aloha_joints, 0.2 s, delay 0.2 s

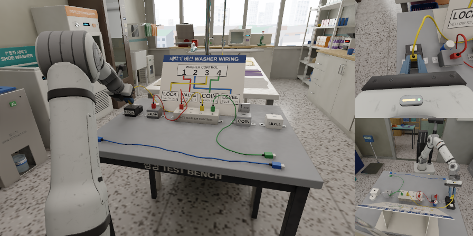R joints -19 25 86 -35 33 50, 746 158 80, 69 -10 -71, -14 -99 0, 17. Torso joints 215. Camera -117 -192 373, 91 13 -40, 12 -99 -3
[-0.324, 0.429, 1.499, -0.607, 0.578, 0.873, 0.15, 0.215]

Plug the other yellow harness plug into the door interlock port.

[-0.325, 0.440, 1.514, -0.631, 0.558, 0.901, 0.00, 0.215]
